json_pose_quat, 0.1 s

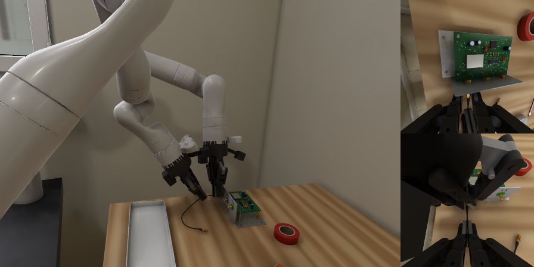R 548 -74 52, 57 -13 -81, -22 -98 0, 1. L 603 -78 54, -6 -31 -95, -17 -93 31, 16. Camera 237 -654 425, 44 85 -28, 89 -45 5
{"right": {"position": [0.548, -0.074, 0.052], "rotation": [0.035, 0.946, -0.103, 0.306], "gripper": 0.001}, "left": {"position": [0.603, -0.078, 0.054], "rotation": [0.157, 0.983, -0.090, -0.016], "gripper": 0.016}}

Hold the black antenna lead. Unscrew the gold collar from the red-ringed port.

{"right": {"rotation": [0.034, 0.946, -0.103, 0.307], "gripper": 0.000}, "left": {"position": [0.602, -0.084, 0.055], "rotation": [0.039, 0.995, -0.091, -0.006]}}
